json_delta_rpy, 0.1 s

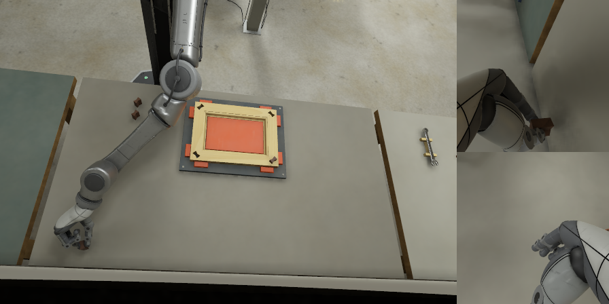R 608 -10 558, 44 88 17, 89 -45 2, 104, tips 9 -10 133, 25 112 135, 7 113 135, -11 113 131. L 858 369 43, 46 51 -73, -74 67 0, 0, tips 17 -39 134, 18 -58 135, 7 -47 75, -11 -43 67. Base. Camera 772 671 955, -40 -9 -91, -49 86 14

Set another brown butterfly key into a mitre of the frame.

{"left": {"position": {"x": -0.6, "y": 0.9, "z": 9.6}, "middle": {"middle_x": 0.0, "middle_y": 0.0, "middle_z": -1.1}, "ring": {"ring_x": 0.0, "ring_y": -1.0, "ring_z": -1.2}}}
